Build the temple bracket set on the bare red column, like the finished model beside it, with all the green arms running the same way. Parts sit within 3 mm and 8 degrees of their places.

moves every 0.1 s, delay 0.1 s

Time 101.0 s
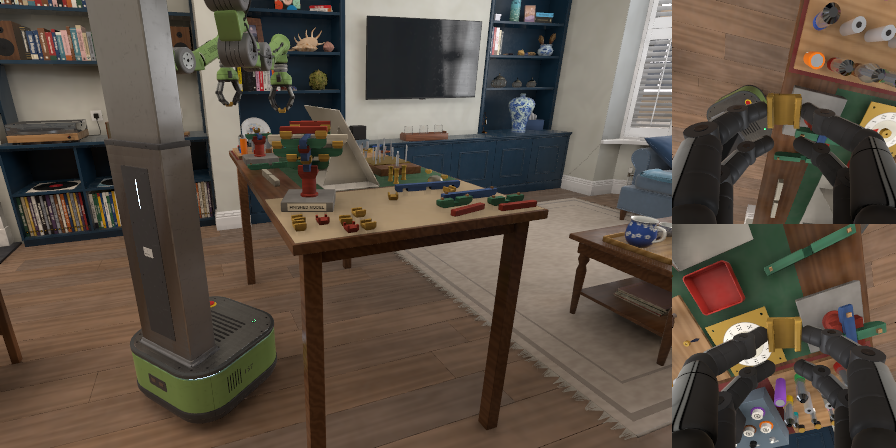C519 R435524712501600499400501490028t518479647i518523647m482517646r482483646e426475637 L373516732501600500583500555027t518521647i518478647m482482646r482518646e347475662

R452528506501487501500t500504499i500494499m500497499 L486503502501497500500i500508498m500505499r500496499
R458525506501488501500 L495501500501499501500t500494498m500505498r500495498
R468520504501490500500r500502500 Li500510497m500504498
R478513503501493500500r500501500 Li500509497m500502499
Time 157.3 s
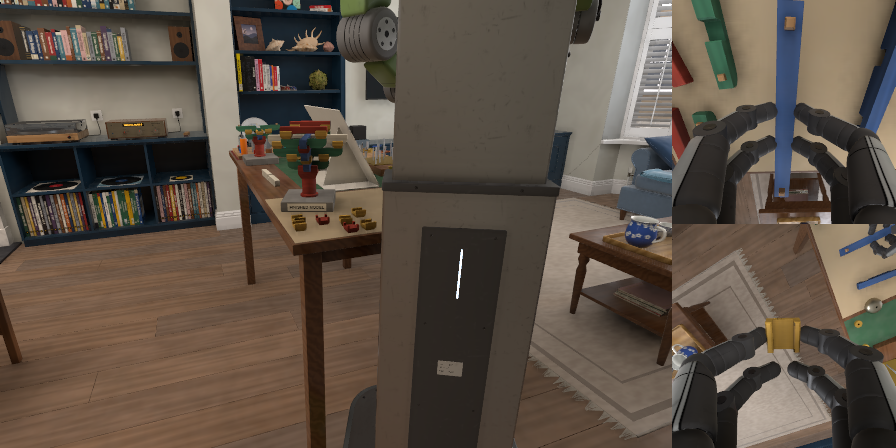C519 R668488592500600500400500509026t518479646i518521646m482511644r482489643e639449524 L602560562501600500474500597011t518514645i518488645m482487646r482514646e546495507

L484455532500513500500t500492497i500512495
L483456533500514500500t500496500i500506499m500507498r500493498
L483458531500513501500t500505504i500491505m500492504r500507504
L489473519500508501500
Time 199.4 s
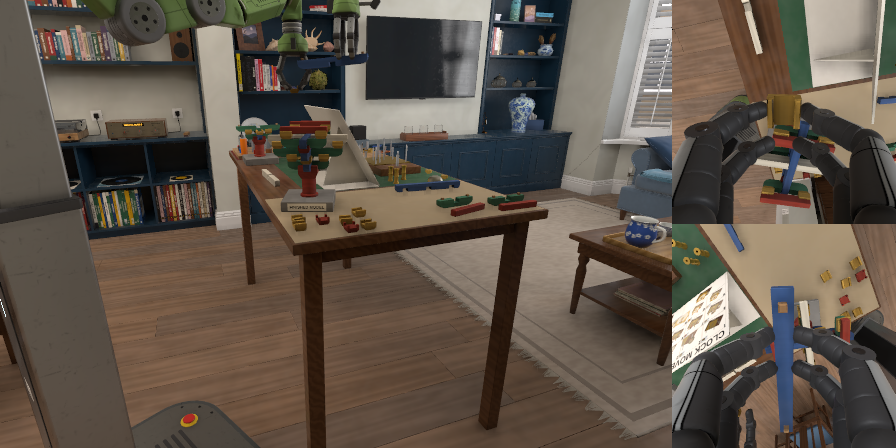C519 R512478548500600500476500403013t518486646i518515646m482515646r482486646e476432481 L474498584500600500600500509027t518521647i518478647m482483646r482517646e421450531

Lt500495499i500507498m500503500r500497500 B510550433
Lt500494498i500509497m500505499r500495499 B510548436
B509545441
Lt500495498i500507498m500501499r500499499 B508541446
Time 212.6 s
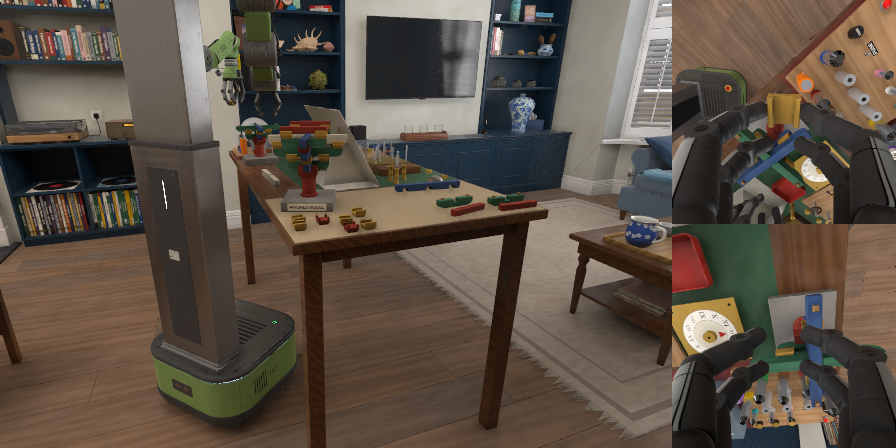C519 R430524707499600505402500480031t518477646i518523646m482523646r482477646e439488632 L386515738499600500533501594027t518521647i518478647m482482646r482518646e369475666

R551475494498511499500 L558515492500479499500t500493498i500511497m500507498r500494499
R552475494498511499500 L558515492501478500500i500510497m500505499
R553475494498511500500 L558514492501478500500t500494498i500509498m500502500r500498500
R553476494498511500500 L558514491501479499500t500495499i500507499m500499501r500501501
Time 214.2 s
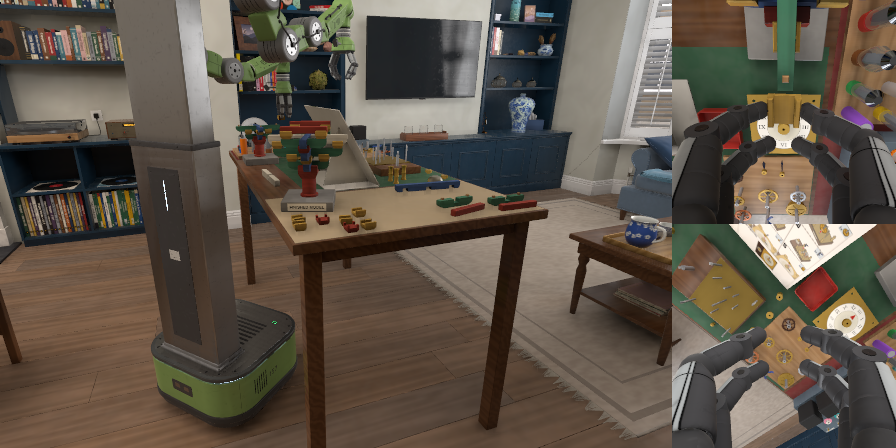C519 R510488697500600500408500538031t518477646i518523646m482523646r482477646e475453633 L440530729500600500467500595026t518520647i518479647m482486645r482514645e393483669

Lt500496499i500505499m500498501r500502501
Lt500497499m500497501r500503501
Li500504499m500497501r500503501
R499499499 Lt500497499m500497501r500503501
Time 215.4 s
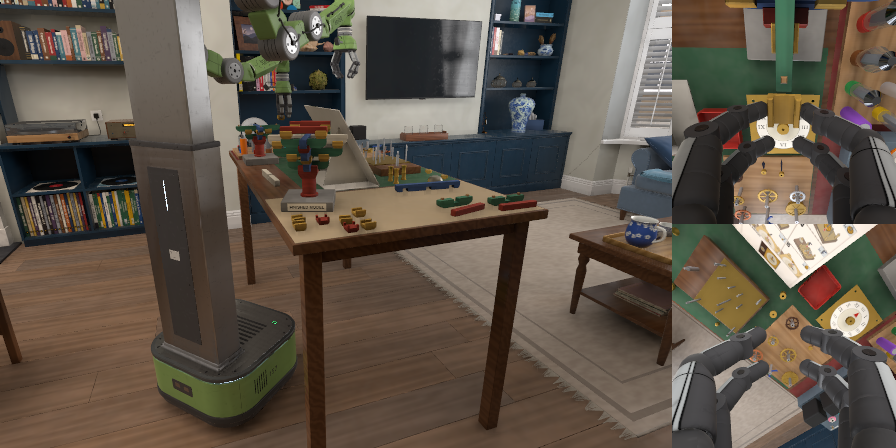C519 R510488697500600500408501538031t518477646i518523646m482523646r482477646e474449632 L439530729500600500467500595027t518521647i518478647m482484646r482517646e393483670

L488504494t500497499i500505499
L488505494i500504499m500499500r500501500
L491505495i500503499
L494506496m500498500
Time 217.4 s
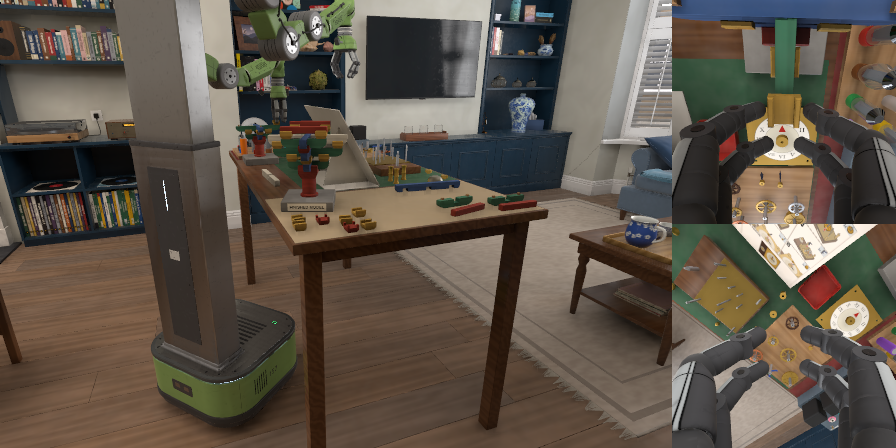C519 R510488697501600500408501538031t518477646i518523646m482523646r482477646e474449632 L434535727500600500467500594038t518527647i518473647m482479645r482522645e389488666

Lt500503500m500492501r500507501
Lm500496501
hold
Lr500502501
Lr500501500
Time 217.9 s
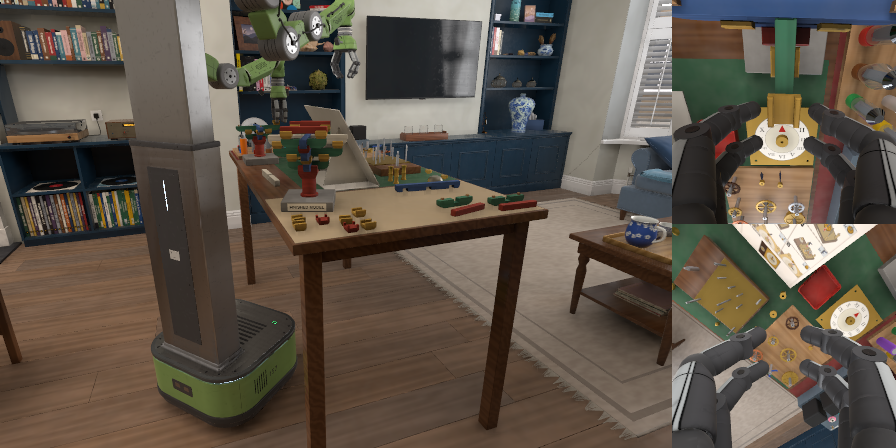C519 R510488697501600500408501538031t518477646i518523646m482523646r482477646e474449632 L434535727500600500467500594043t518530647i518471647m482471647r482529647e389488666

Lr500501500
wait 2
L499489498
L498477497500502500500
L496463493500506500500
L492455488500511500500t500499500i500502500m500501500r500499500
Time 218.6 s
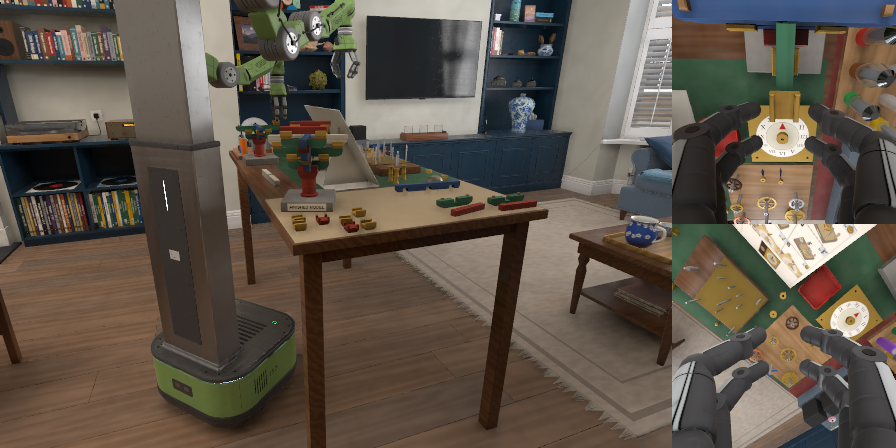C519 R510488697500600500408501538031t518477646i518523646m482523646r482477646e474449632 L433528727500600500469500595043t518530647i518471647m482471647r482529647e389485666

L489456483500516500500i500501500
L486462480499520500500
L488472482499518501500
L491482487499513501500
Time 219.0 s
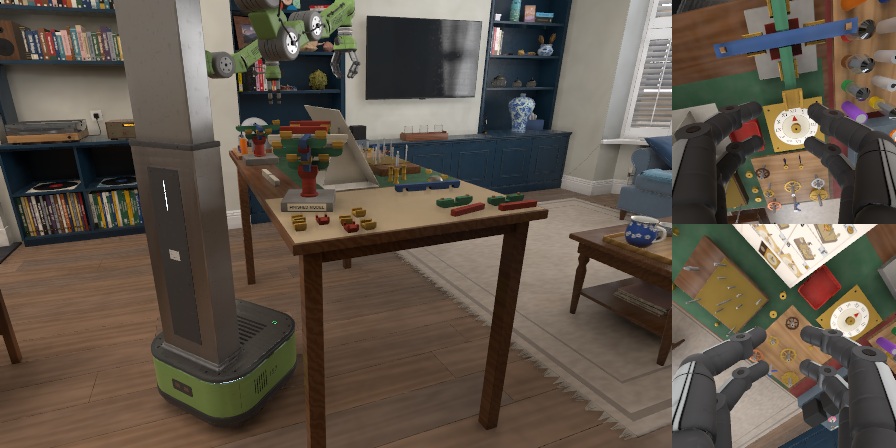C519 R510487697500600500408500538031t518477646i518523646m482523646r482477646e474449632 L429511720501600501492499600042t518529647i518471647m482472647r482529647e385475661

L495492493499507501500
hold
L499500499500500500500
hold
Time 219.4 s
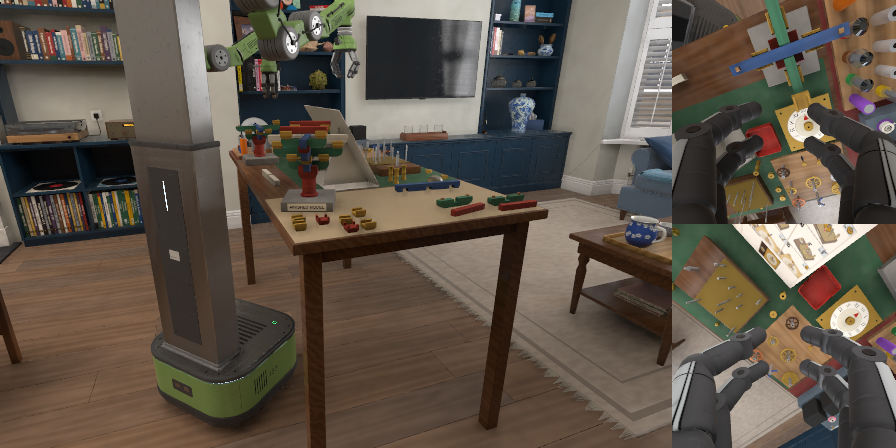C519 R510488697500600500408501538031t518477646i518523646m482523646r482477646e474449632 L427508718500600500501500600042t518529647i518471647m482472647r482529647e384472659

hold
hold
hold
B498499499
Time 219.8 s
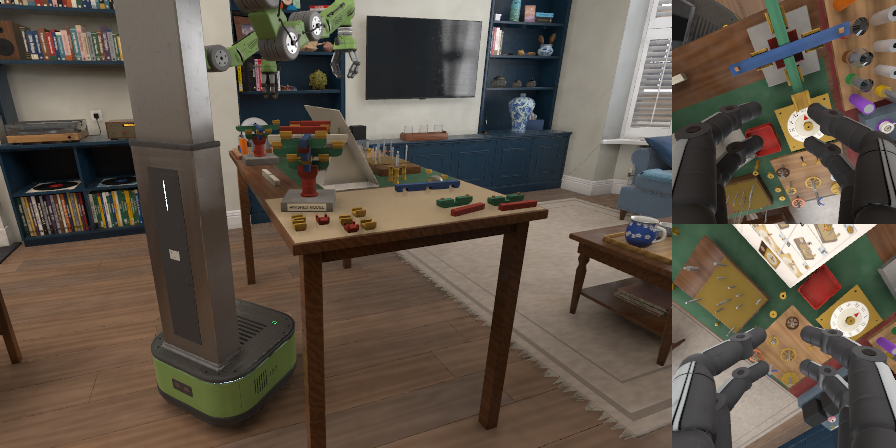C519 R510487697501600500408501538031t518477646i518523646m482523646r482477646e474449632 L427508718500600500501500600042t518529647i518471647m482472647r482529647e384473659

B494495496
B487490492
B479485488
B471481483
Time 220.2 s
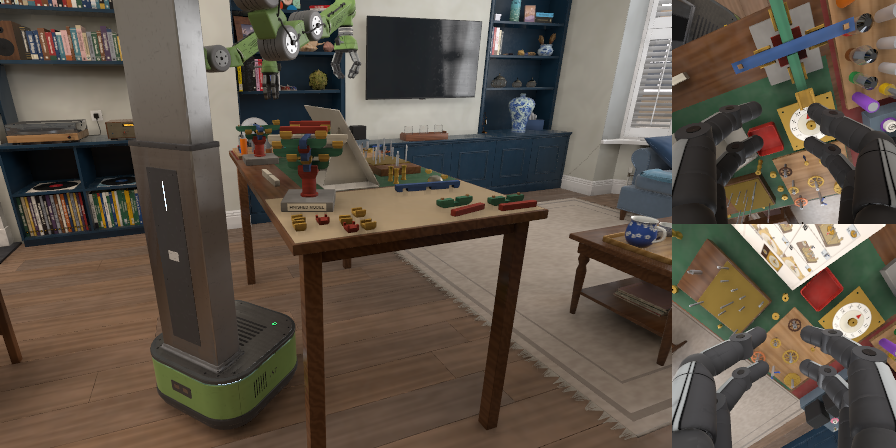C519 R512488692501600499408501540031t518477646i518523646m482523646r482477646e476449624 L429509714500600500503500600042t518529647i518471647m482472647r482529647e386472653

B465476479
B459472476
B454469473
B450467471
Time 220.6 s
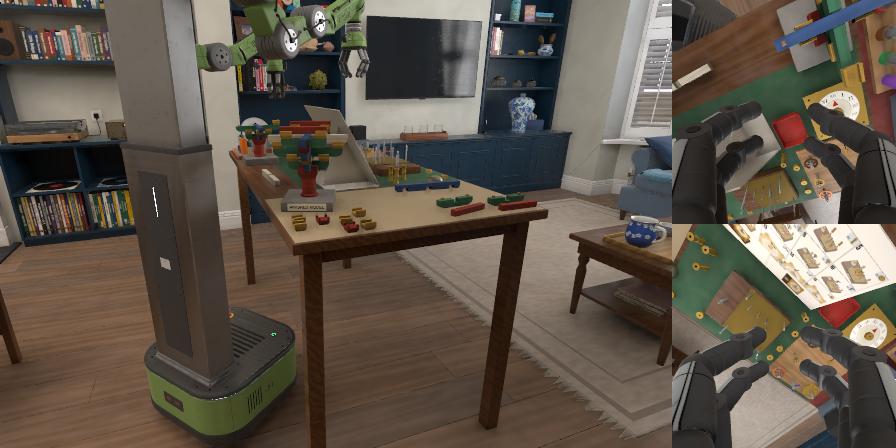C519 R519487667501600500411501545031t518477646i518523646m482523646r482477646e479449605 L438508694500600500508500600042t518529647i518471647m482472647r482529647e391472638

B447465469
B445463467
B442461465
B442461465
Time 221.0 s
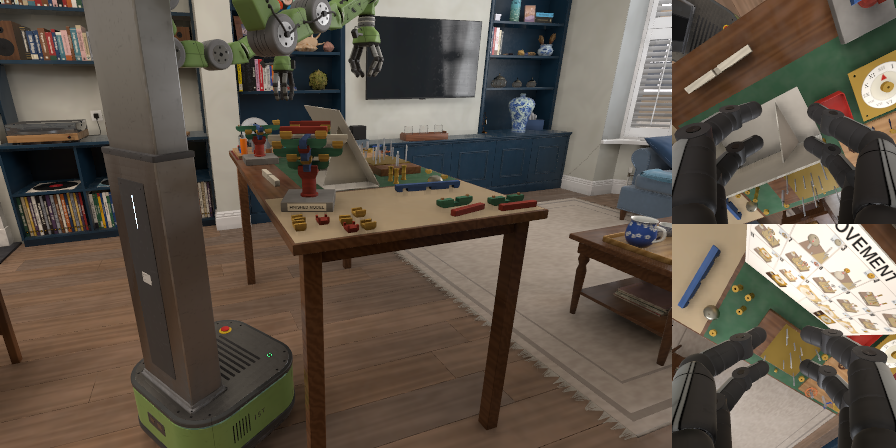C519 R529488628500600500415501553031t518477646i518523646m482523646r482477646e483449569 L450508662500600500517500598042t518529647i518471647m482472647r482529647e398472611

B442461466
B443462467
B445464468
B449466469
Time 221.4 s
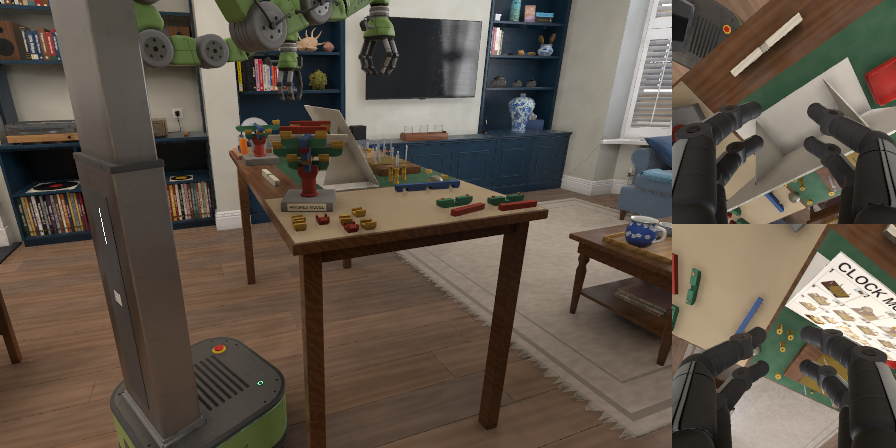C519 R535488582500600500421500561031t518477646i518523646m482523646r482477646e483449530 L461508625500600500527500596042t518529647i518471647m482472647r482529647e403472580

B453468472
B458471475
B463475478
B470479482
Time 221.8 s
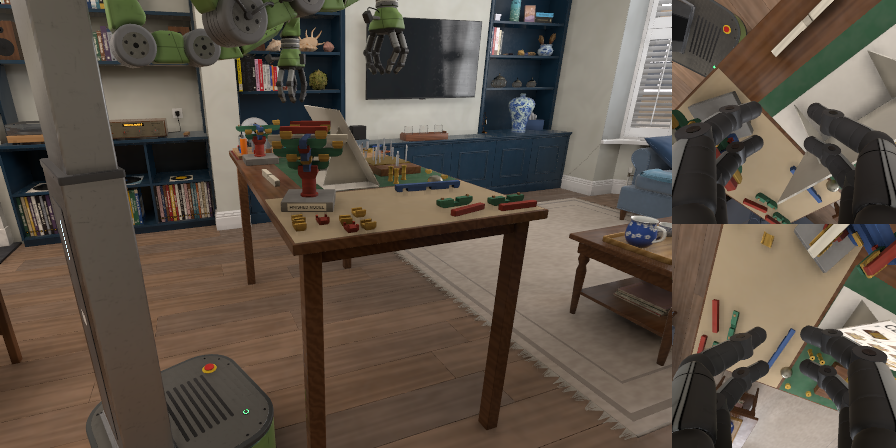C519 R536487541500600500427500569031t518477646i518523646m482523646r482477646e480449491 L466508590500600500536500593042t518529647i518471647m482472647r482529647e405473550

B476483486
B483488490
B490494494
hold
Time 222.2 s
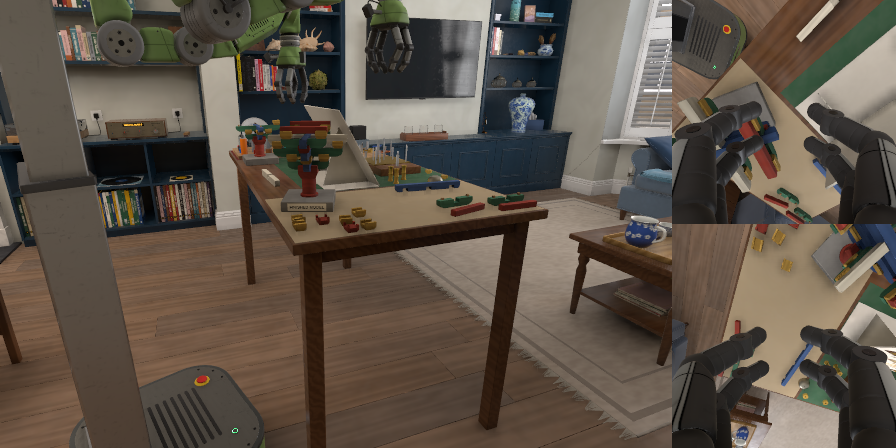C519 R536487524500600500430500571031t518477646i518523646m482523646r482477646e478449480 L467508576500600501540499592042t518529647i518471647m482472647r482529647e405473540

hold
hold
hold
hold
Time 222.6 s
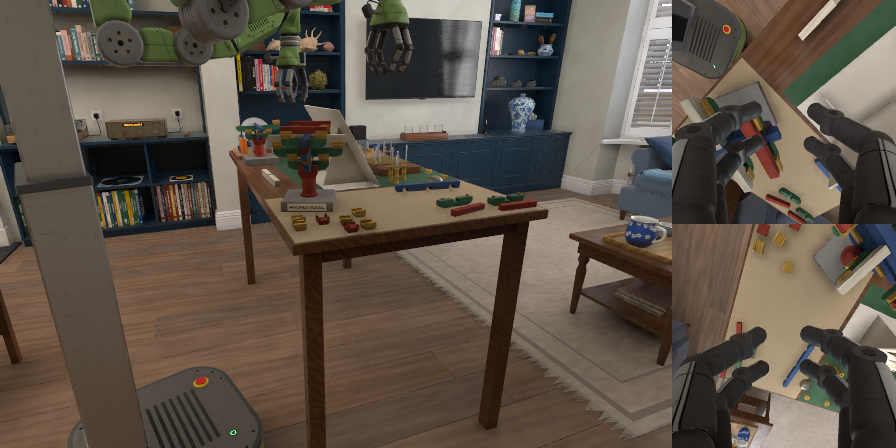C519 R536488525500600499430501572031t518477646i518523646m482523646r482477646e477449479 L468508577500600500540500592042t518529647i518471647m482472647r482529647e405473540

hold
hold
hold
hold
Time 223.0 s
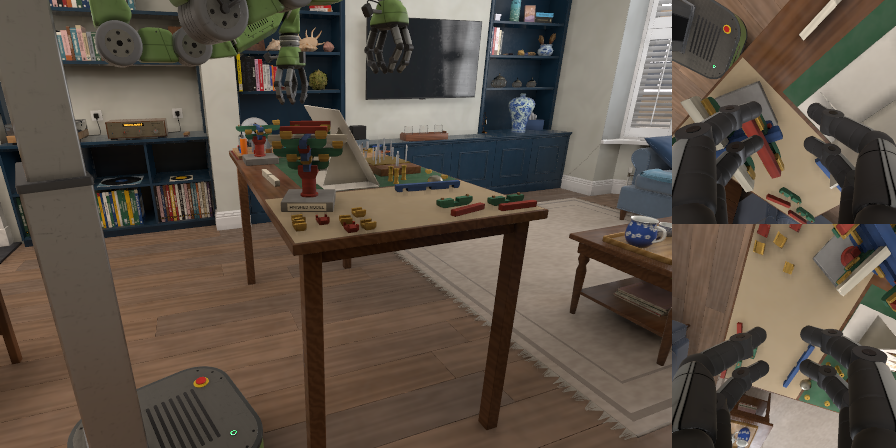C519 R535487523500600500430500572031t518477646i518523646m482523646r482477646e477449478 L467508576500600500540500592042t518529647i518471647m482472647r482529647e405473539

hold
R508497494500502500500 L501501488500506500500
R519493486500504500500 L504502473500512500500
R530490479500507500500 L508502458500519500500
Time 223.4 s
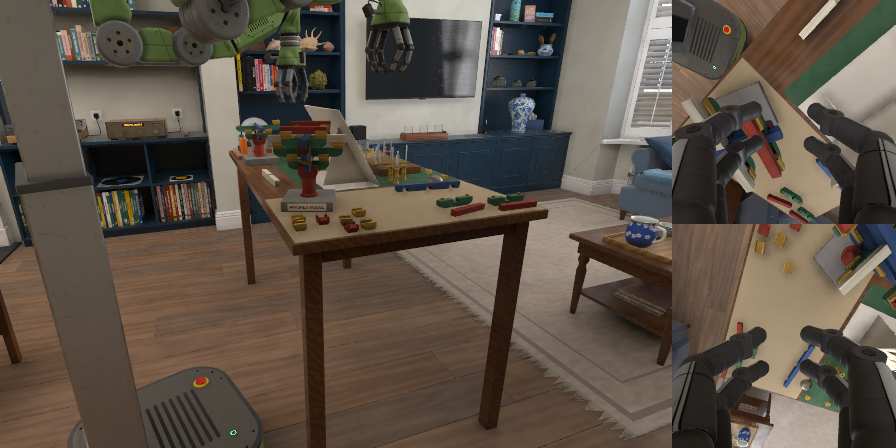C519 R538487523500600499432501573031t518477646i518523646m482523646r482477646e480448478 L468508573500600500546500589042t518529647i518471647m482472647r482529647e404473537

R539488474501508500500 L511503448500524500500
R544487472501509500500 L512504443500527500500
R545487472500509500500 L512504442500528500500
R540488476500508499500 L510503442499527500500
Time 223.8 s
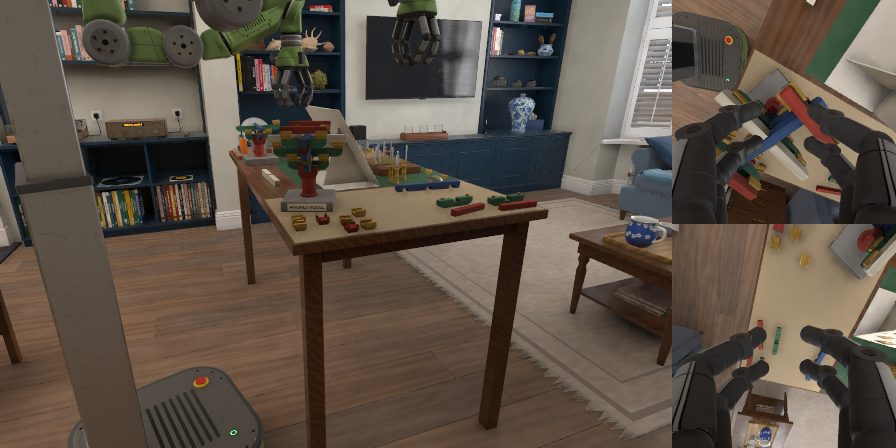C519 R555482511499600500441500581031t518477646i518523646m482523646r482477646e493441475 L472510551500600501574499567042t518529647i518471647m482472647r482529647e402474527

R532489481500507499500 L508502441499527500500
R522491486500506499500 L507502441499529500500
R514493490500504499500 L506503442499530500500
R506496494 L505509443499530500500
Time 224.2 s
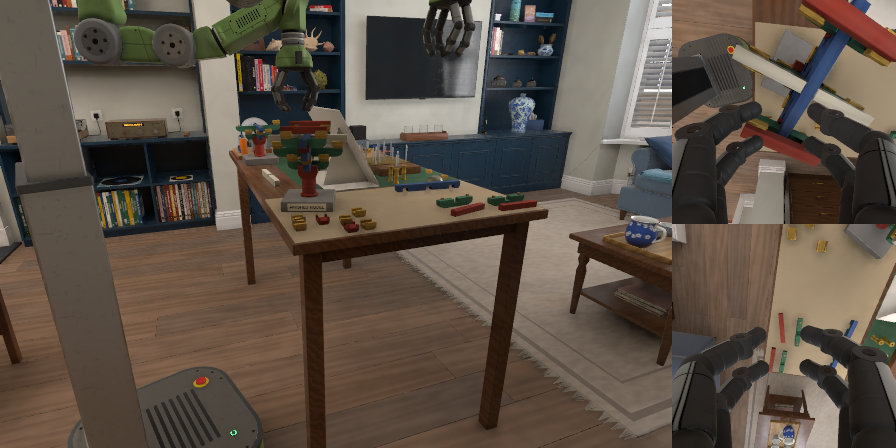C519 R568478503499600500449500586031t518477646i518523646m482523646r482477646e501435472 L475511525500600501595500530042t518529647i518471647m482472647r482529647e402474518

L505515446499531500500
L506522452499531500500
R498499501500500499500 L507530460499530499500
L508540467499530499500
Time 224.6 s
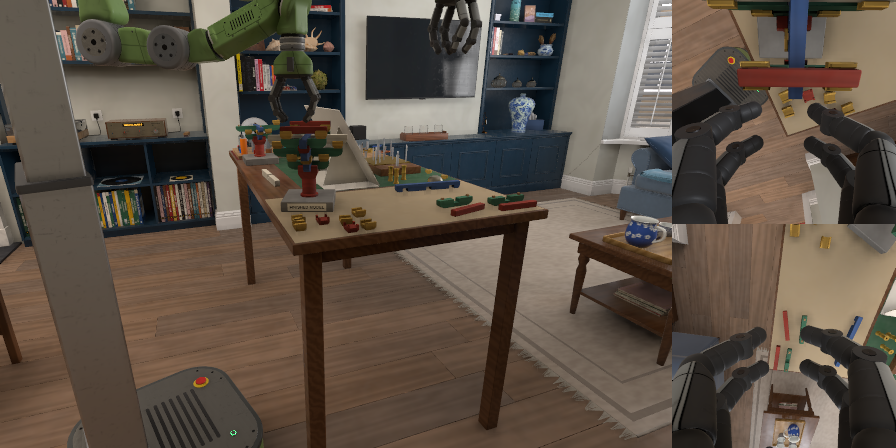C519 R569478502499600500450500587031t518477646i518523646m482523646r482477646e501435472 L477519502499600500599501484042t518529647i518471647m482472647r482529647e404479511

R497499500 L509548473499530499500
L510553479499531499500
L511555486500532499500
L512554496500533499500
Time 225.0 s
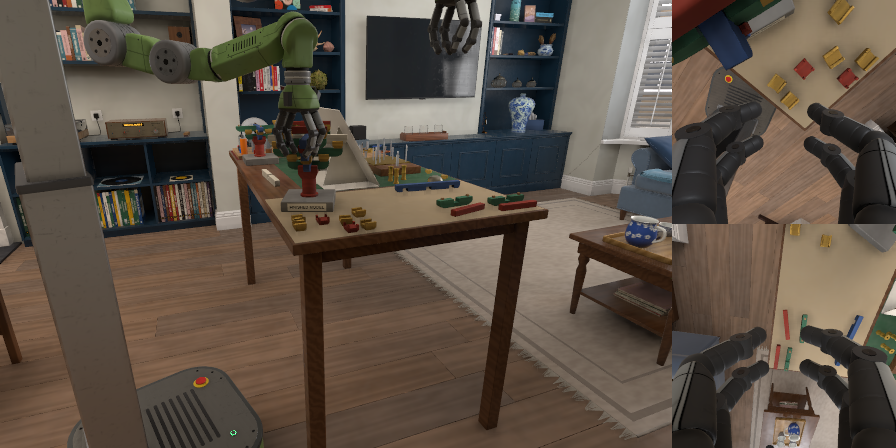C519 R570478502500600500450500587031t518477646i518523646m482523646r482477646e501435472 L482541491499600500581501441042t518529647i518471647m482472647r482529647e408487507

L512552503499533499500
L510545509499529499500
L508537513499525498500
R497499500 L506527512499518498500
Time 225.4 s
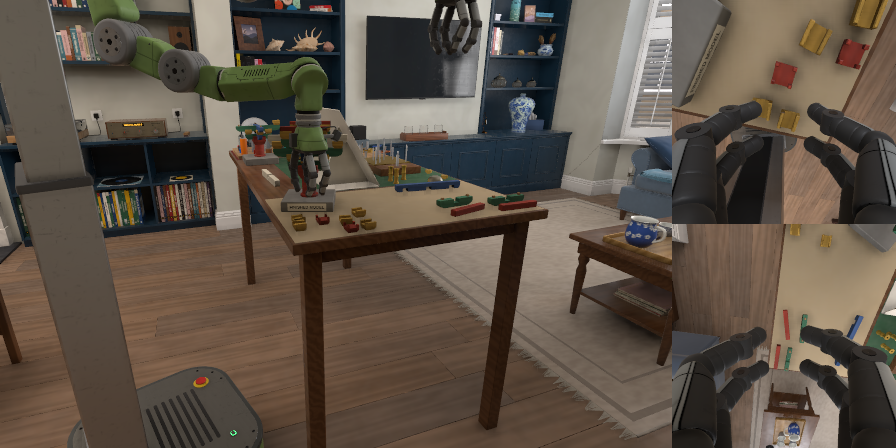C519 R570478502500600500450500587031t518477646i518523646m482523646r482477646e501435472 L486560491498600501550501414042t518529647i518471647m482472647r482529647e412489507

L504518510500512499500
L501509506500506499500
hold
hold
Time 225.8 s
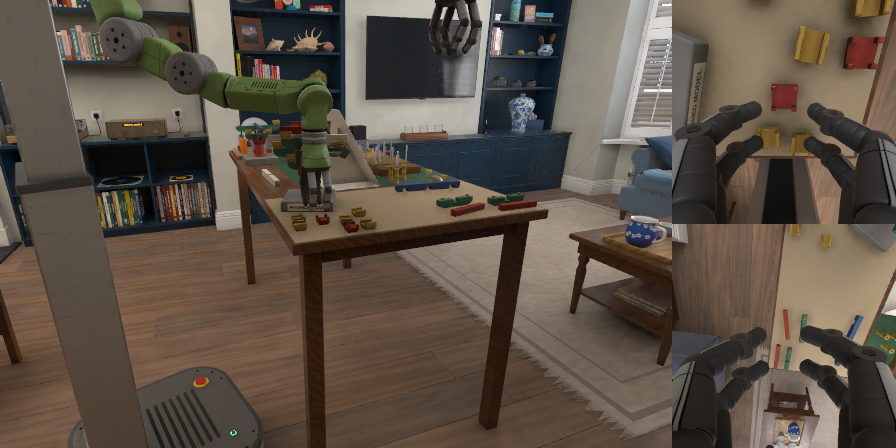C519 R570478502500600500450500587031t518477646i518523646m482523646r482477646e501435472 L489569494499600500531500405042t518529647i518471647m482472647r482529647e414491508

L499499501
hold
hold
R497499500
R495499501
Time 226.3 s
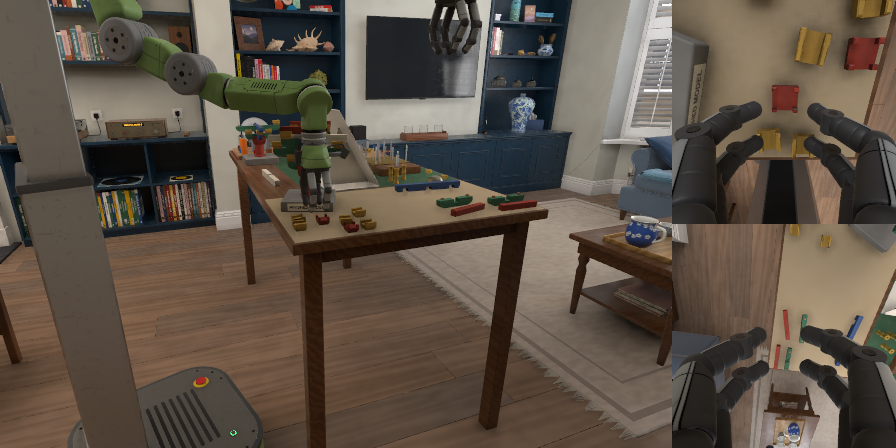C519 R570478502500600500450500587031t518477646i518523646m482523646r482477646e501435472 L489569495500600500532500405042t518529647i518471647m482472647r482529647e414491508

hold
hold
hold
L498507500500501500500
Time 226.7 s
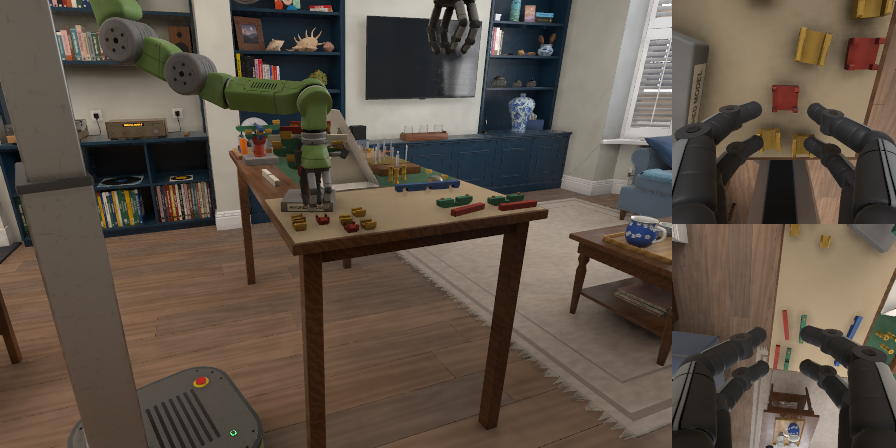C519 R569478503500600500450500587031t518477646i518523646m482523646r482477646e500435472 L489569495500600500532500405042t518529647i518471647m482472647r482529647e414491508

L498515500
L499517500
L499515500
L498513500
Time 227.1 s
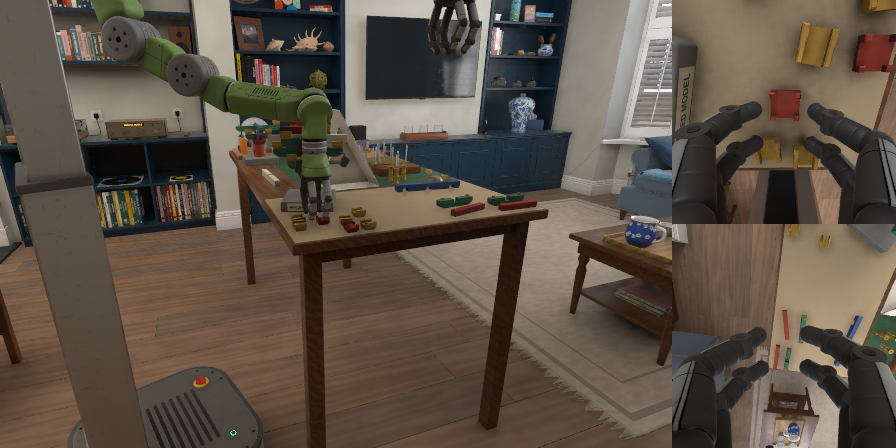C519 R569478503500600500450500587031t518477646i518523646m482523646r482477646e500435472 L489576495499600500531500405042t518529647i518471647m482472647r482529647e416492508

L498509500
hold
L499500500
Lt500497500i500503500m500503500r500497500
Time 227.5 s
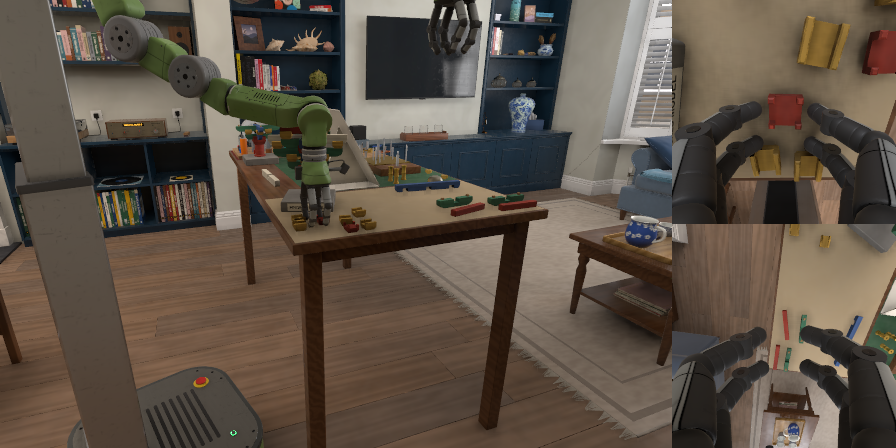C519 R569478503500600500450500587031t518477646i518523646m482523646r482477646e500435472 L489578495500600500531500405042t518529647i518472647m482472647r482529647e416492508

Lt500495500i500506500m500505500r500495500
Lt500495500r500495500e503490500
Lt500495500i500506500m500505500r500495500e503490500
Lt500495500i500505500m500505500r500495500
Lt500497499i500504499m500504499r500496499
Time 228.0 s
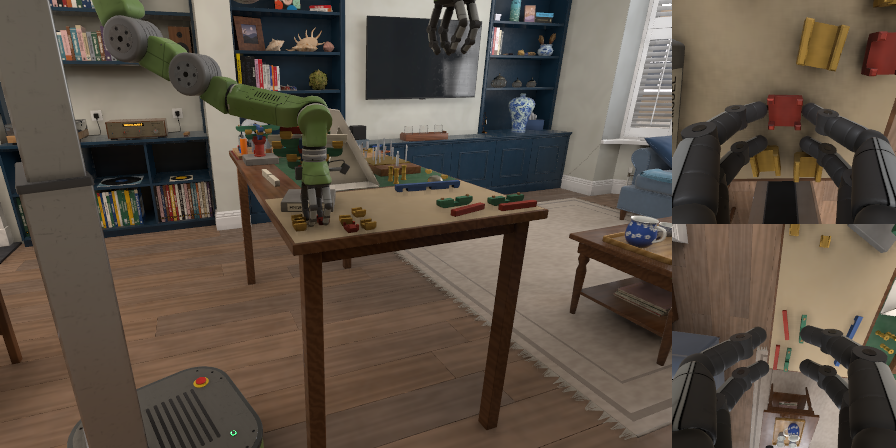C519 R569478503500600500450500587031t518477646i518523646m482523646r482477646e500435472 L489578495500600500531500405029t518523647i518478647m482477647r482523647e417491508

Lt500494498i500509497m500508498r500492498
Lt500493498i500511496m500509497r500491497
Lt500492498i500511497
Li500511497m500505499r500495499
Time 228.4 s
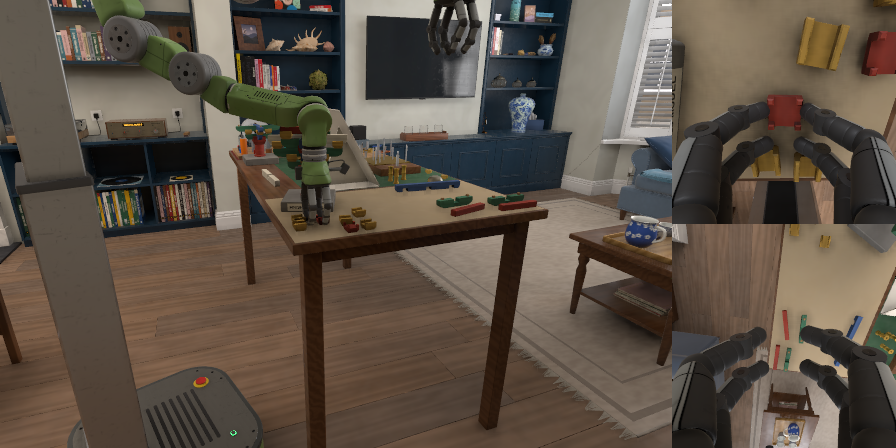C519 R569478503500600500450500587031t518477646i518523646m482523646r482477646e500435472 L489578495500600500531500405026t518521646i518479646m482485644r482515644e417491508

hold
Lm500501500r500499500
Lt500494498i500509497m500499500r500501500
L499498500t500495499i500507498m500496501r500504501
L501490501t500496499i500506498
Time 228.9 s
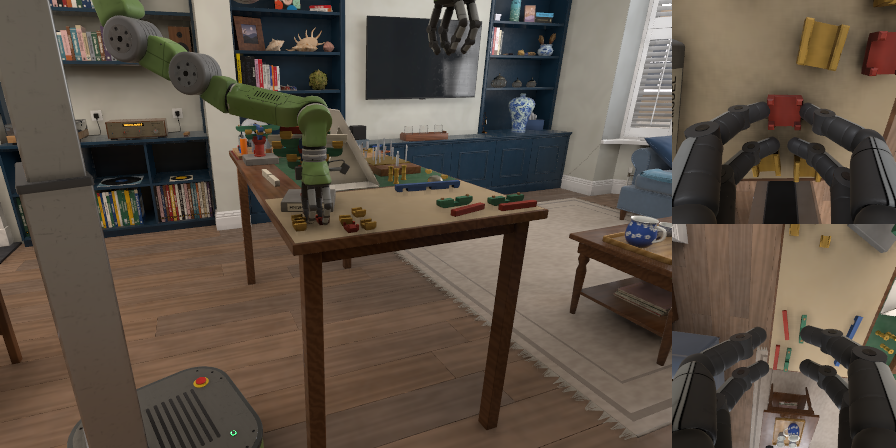C519 R569478503500600500450500587031t518477646i518523646m482523646r482477646e500435472 L489578495500600500531500405026t518521647i518479647m482488644r482513644e417490508

L506481502i500506499m500496501r500504501
L516473505
R496500499t500497500i500503500m500503500r500497500 L526467508500499500500t500495498i500507498m500500501r500500501
R493509498t500495500i500505500m500505500r500495500 L533461513t500494498i500509497m500502499r500498499
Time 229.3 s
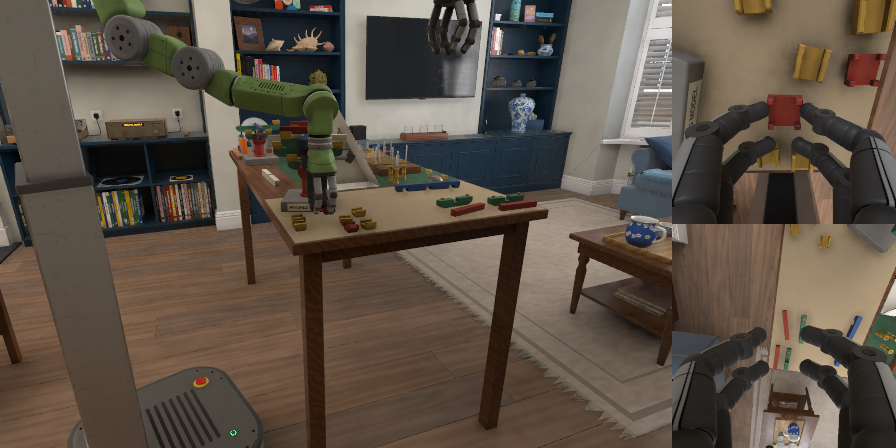C519 R569478502500600500450500587031t518476646i518524646m482523646r482476646e500436472 L496568496500600500531500405027t518521647i518479647m482484645r482516645e422485508

R489520496500501500500i500505500 L535459517500498500500m500503499r500497499
R483532494500502500500 L530456521500496500500
R478540492 L523453524500495500500
R474546491500502500500 L512452528500494500500t500494498e511479513
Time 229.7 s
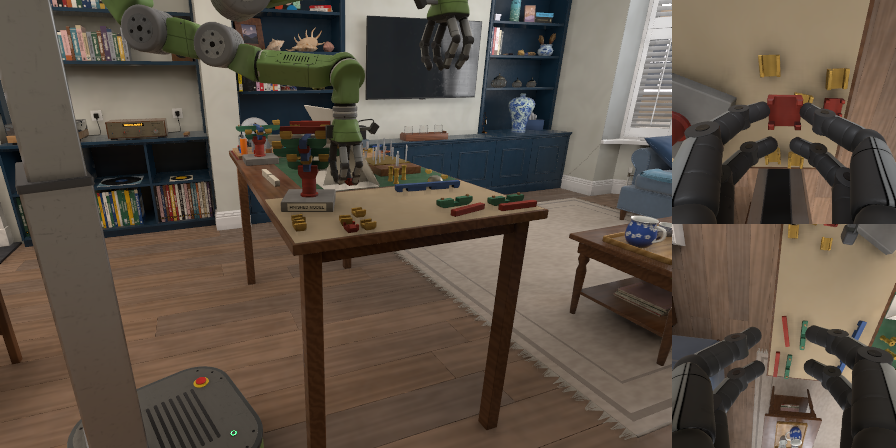C519 R564489501500600500451500587040t518472647i518528647m482528646r482472646e497445471 L509552503500600500535500406026t518521647i518479647m482487644r482514644e432475510

R473547491500502500500 L503451532500493499500
R473549491500502500500e478542490 L494453534500492500500e500491509
R474549491500502501500 L489454535500491500500
R475550490500502501500 L485458537500491500500
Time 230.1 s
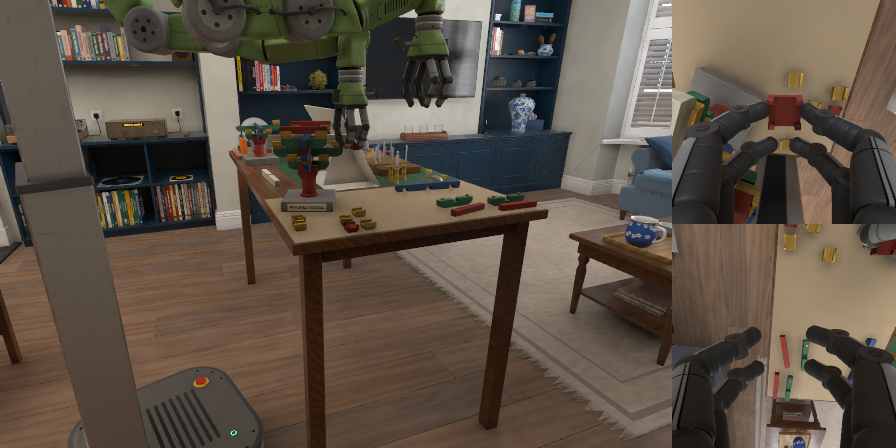C519 R552513497500600500454500589041t518472647i518528647m482528646r482472646e484469465 L510529519501600499547499412026t518521647i518479647m482487644r482513644e432468518

R475550490500502500500 L483460539500490501500
R475550491500502500500 L483461540501490501500
R475550491500502500500 L482462541501491501500e494476518
R475549491500502500500 L481463543500491501500e494476519
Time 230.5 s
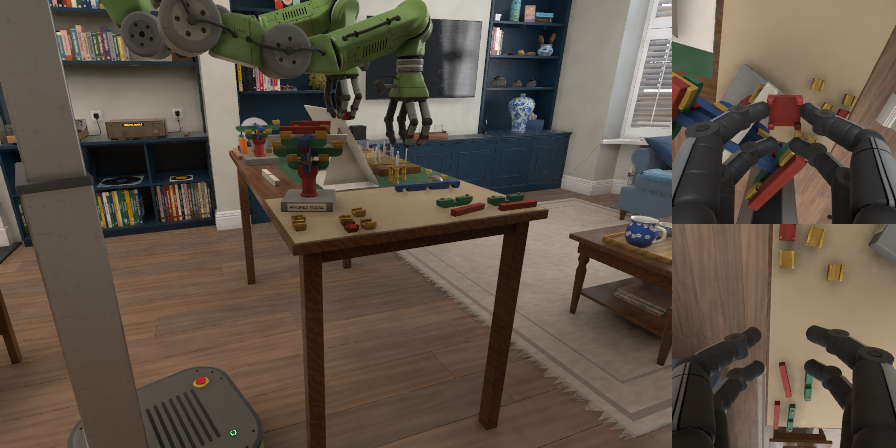C519 R542535493500600501457500590041t518472647i518528647m482528646r482472646e473486461 L505512536501600500559499419026t518521647i518479647m482487644r482513644e428461526

R475549491500502500500 L481463543500490501500i500508498m500499501r500501501
R475549491500502500500 L481465542500490501500
R476546492500502500500e488515494 L482465541500491501500m500499500r500501500e497484520
R479541492500502500500e481517491 L483469536500492501500t500495499e499487518
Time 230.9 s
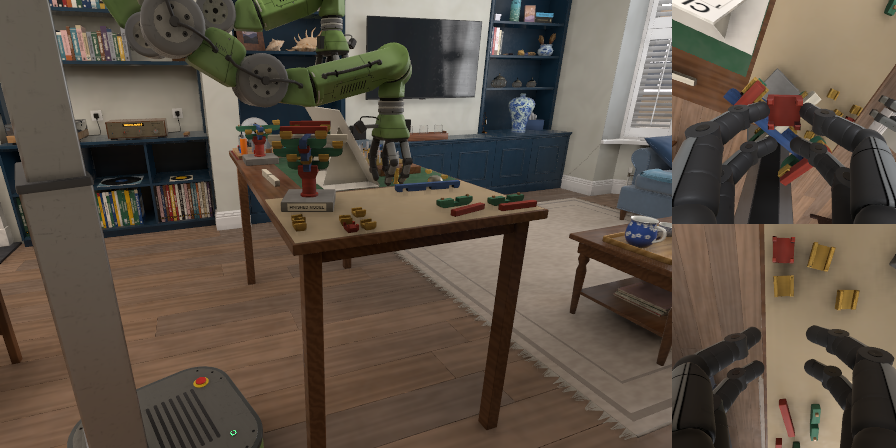C519 R532556490499600500460499592041t518472647i518528647m482528646r482472646e462497456 L498497555500600499570499429026t518521646i518479647m482486645r482514645e425453534

R482533493 L486475530501493500500i500507498m500499500r500501500
R486525495500501499500 L489482522501495500500
R492515497 L492486515500496500500
R494509498 L495493508
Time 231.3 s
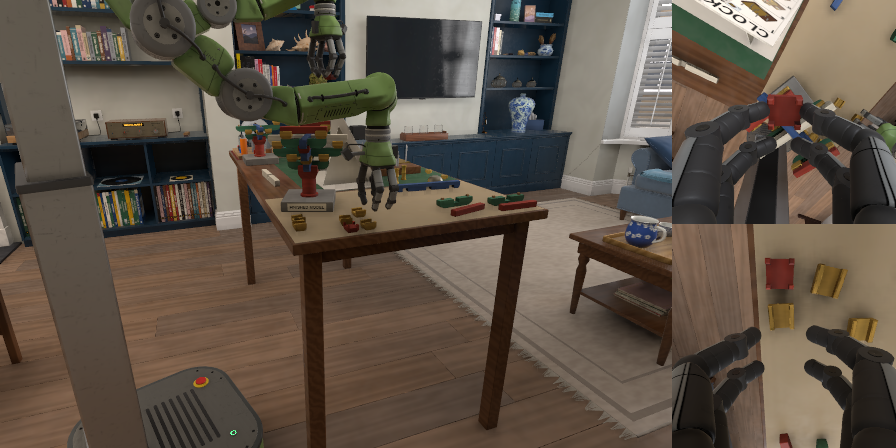C519 R526568488500600500461500592041t518472647i518528647m482528646r482472646e456502454 L494488565501600500576499435026t518521647i518479647m482485645r482515645e424448539

hold
Lt500496498i500506498m500499500r500501500
hold
hold
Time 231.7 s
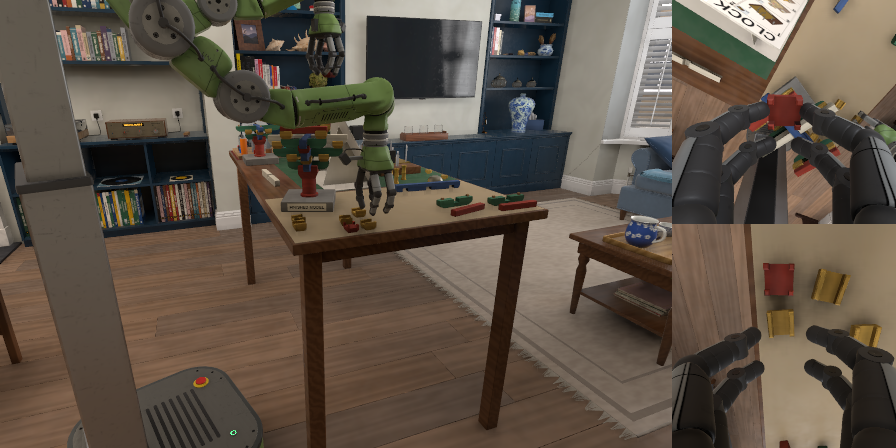C519 R526569488500600500461500592041t518472647i518528647m482528646r482472646e456503453 L494488566500600500576500435027t518521646i518479647m482485645r482516645e424447539

Lt500494499i500509498m500502500r500498500
R500498499 Lt500493498i500511497m500504499r500496499
L497499499t500492498
Lm500503499r500497499
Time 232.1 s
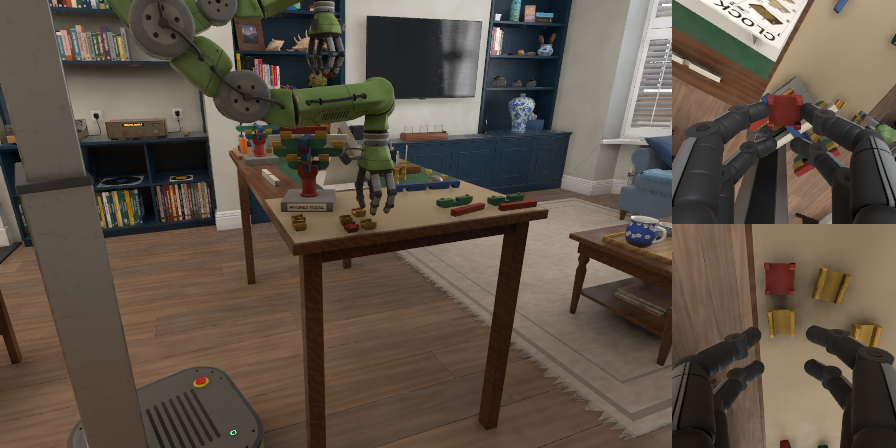C519 R526568488500600500461500592041t518472647i518528647m482528646r482472646e456503453 L494488566500600500576500435026t518521647i518480647m482487644r482513644e424447539

Lt500493498i500509497m500501500r500499500
Lt500494499i500508498m500498501r500502501
Lt500495499i500507498m500497501r500503501
R499504500 Lt500496499i500505499m500495501r500505501
R499511499500498500500 Lt500497499i500504499
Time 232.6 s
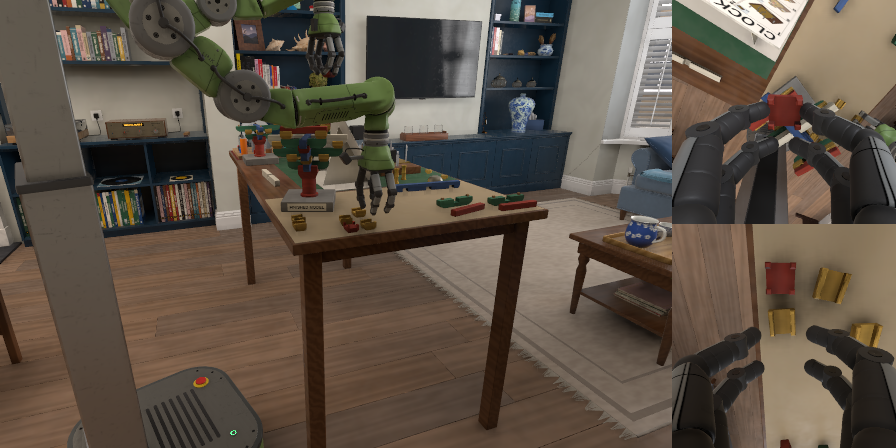C519 R526569488500600500461500592041t518472647i518528647m482528646r482472646e456503454 L494488566500600500576500435026t518521647i518479647m482486645r482514645e424447539

R499516499 Lm500496501r500504501
R499516499500498500500 Li500504499
R499513500 Lt500496498i500506498m500500501r500500501
R499510500 Lt500495499i500507498m500502500r500498500
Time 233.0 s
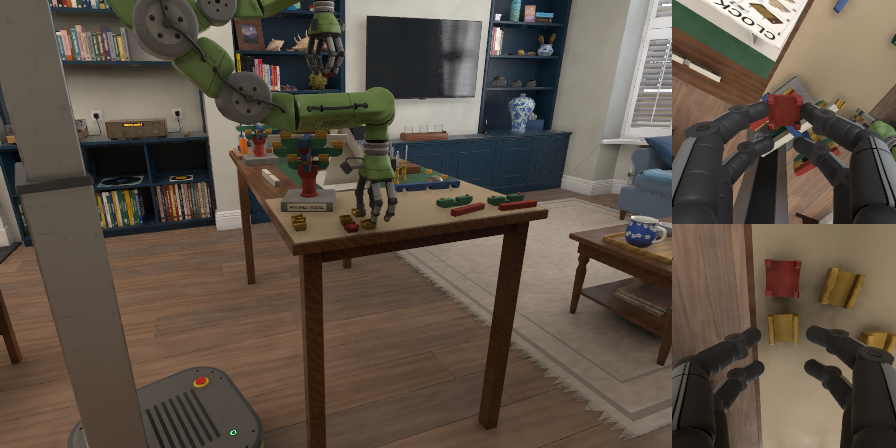C519 R526575488500600500459500591041t518472647i518528647m482528646r482472646e457504454 L494488566500600500576500435027t518521647i518479647m482482646r482518646e424447539

R499506500 Lt500494498i500508497m500503499r500497499
Li500509497m500504498r500496498
Li500507498m500502499r500498499
Rt500503500i500497500m500498500r500502500 Lt500495498m500499500r500501500
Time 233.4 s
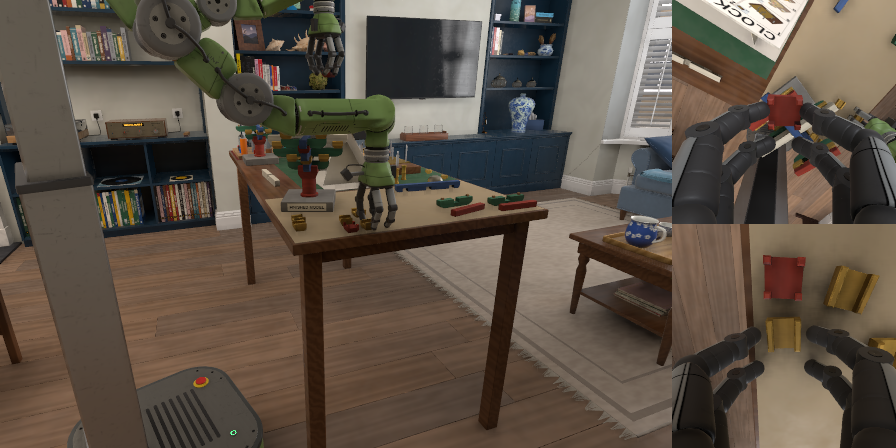C519 R526578488500600500459500591041t518472647i518528647m482528646r482472646e457504454 L494488566500600500576500435026t518521647i518479647m482485645r482515645e424447539

Rt500505500i500495500m500496500r500504500 Lr500501501
Lt500496499m500499501
Rt500505500i500495500m500496500r500504500 Lt500494499i500508498m500501500r500499500
Rt500505500i500495500m500496500r500504500 Lt500493498i500510497m500503499r500497499
